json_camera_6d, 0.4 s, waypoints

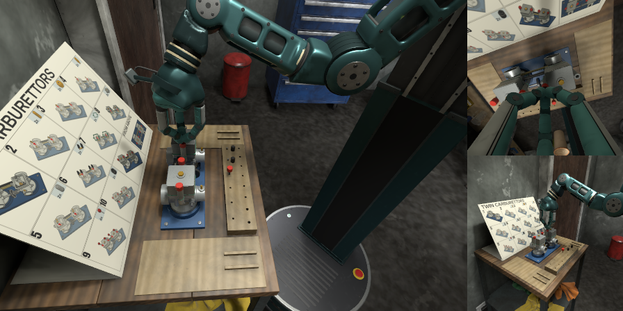R -109 -43 541, -7 69 72, 69 -49 54, 0, tips 0 -7 153, 7 4 153, -6 3 152. Base. Camera 520, 8 -69 -72
{"arm": {"position": [-0.109, -0.043, 0.541], "rotation": [-0.724, -0.532, 0.439, 0.686, -0.488, 0.539], "gripper": 0.000, "thumb": [0.000, -0.007, 0.153], "index": [0.007, 0.004, 0.153], "middle": [-0.006, 0.003, 0.152]}, "base": [0.000, 0.000, 0.000]}

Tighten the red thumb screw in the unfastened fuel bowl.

{"arm": {"position": [-0.112, -0.041, 0.544], "rotation": [-0.990, 0.031, -0.138, -0.119, -0.717, 0.687], "gripper": 0.004, "thumb": [0.000, 0.008, 0.145], "index": [-0.010, -0.006, 0.142], "middle": [0.010, -0.006, 0.142]}, "base": [0.000, 0.000, 0.000]}
